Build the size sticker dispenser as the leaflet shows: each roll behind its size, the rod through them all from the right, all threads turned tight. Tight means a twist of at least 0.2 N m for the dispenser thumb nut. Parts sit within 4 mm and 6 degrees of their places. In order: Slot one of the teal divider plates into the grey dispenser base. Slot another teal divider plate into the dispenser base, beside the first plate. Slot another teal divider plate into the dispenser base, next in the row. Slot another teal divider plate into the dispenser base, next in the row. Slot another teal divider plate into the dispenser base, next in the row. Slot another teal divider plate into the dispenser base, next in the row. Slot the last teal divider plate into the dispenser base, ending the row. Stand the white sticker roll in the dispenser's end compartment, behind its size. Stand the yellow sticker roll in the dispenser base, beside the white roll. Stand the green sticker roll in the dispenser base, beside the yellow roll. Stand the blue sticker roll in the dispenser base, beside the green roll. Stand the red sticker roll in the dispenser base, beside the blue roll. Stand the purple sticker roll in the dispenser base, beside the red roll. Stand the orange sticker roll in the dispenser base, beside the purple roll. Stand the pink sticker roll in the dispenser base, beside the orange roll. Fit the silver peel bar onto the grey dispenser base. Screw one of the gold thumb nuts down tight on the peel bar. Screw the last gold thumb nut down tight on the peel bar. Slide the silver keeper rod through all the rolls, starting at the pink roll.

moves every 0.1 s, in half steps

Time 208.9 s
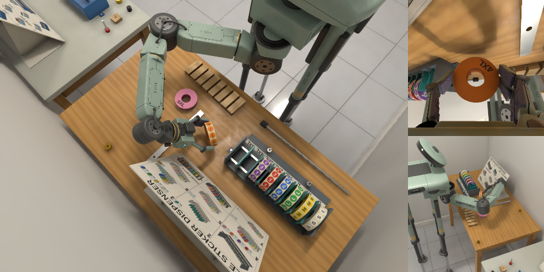C571 R496711323567571520472500596089e461669401

R503512497500502497500
R500504500
hold
hold
R500506500
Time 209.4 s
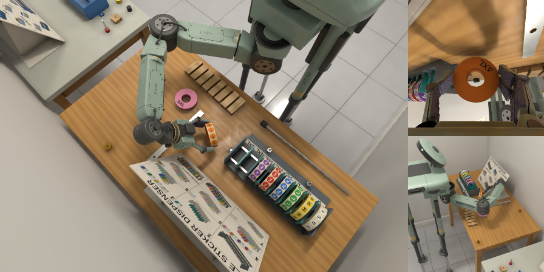C571 R497712323568571519473500596089e461670401

R500514500
R500518500
R498518499499500502517
R500510500
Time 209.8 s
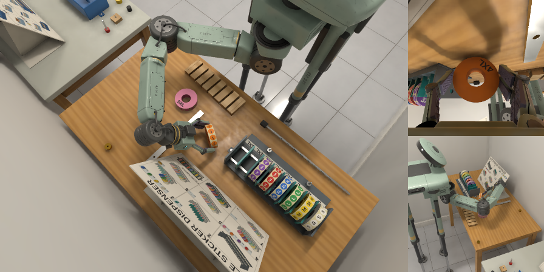C571 R497715323568571519472500596089e461672401

hold
hold
hold
hold
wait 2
